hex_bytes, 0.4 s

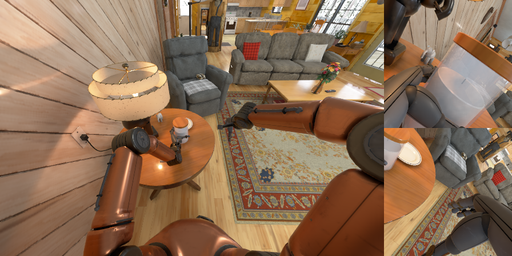R 179 455 449, 0 100 0, 2 0 100, 81, tips 13 -10 103, 18 89 104, 3 90 105, -11 90 102. L -68 607 607, 60 8 79, 80 -1 -61, 81, tips 13 26 94, 17 -104 94, 3 -106 95, -10 -106 92. Camera 685, 0 69 73, 100 0 0

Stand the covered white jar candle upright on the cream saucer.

8008008008008008000008008008008008008008008008008008008008358037F68008008000008007BC8318008768567FF870856802876856
